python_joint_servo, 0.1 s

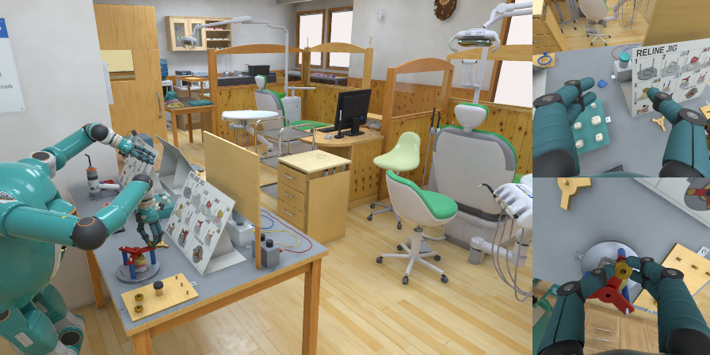R joints 84 54 -58 104 86 -98 112, 464 -145 101, 2 -1 -100, 71 -71 2, 16, tips 0 -17 145, 12 15 146, -12 18 147. L joints 89 84 -45 138 -117 83 -13, 484 215 313, 82 -5 -57, -3 -100 5, 73, tips 0 46 145, 12 -45 147, -12 -44 147. Torso joints 466. Base. Camera 549 -1422 801, 26 90 -35, 96 -28 -1
right.servo_j([1.466, 0.935, -1.013, 1.823, 1.502, -1.711, 1.960])
right.gripper.move(0.016)
right.move_thumb(0.000, -0.017, 0.145)
right.move_index(0.012, 0.015, 0.146)
right.move_middle(-0.012, 0.018, 0.147)
left.servo_j([1.549, 1.471, -0.782, 2.403, -2.043, 1.446, -0.222])
left.gripper.move(0.073)
left.move_thumb(0.000, 0.046, 0.145)
left.move_index(0.012, -0.045, 0.147)
left.move_middle(-0.012, -0.044, 0.147)
torso.move(0.466)
base.move(0.000, 0.000, 0.000)

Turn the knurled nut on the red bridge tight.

right.servo_j([1.460, 0.930, -1.005, 1.819, 1.496, -1.720, 2.436])
right.gripper.move(0.001)
right.move_thumb(0.000, -0.007, 0.141)
right.move_index(0.012, 0.006, 0.143)
right.move_middle(-0.012, 0.008, 0.143)
left.servo_j([1.549, 1.471, -0.782, 2.404, -2.043, 1.447, -0.221])
left.gripper.move(0.074)
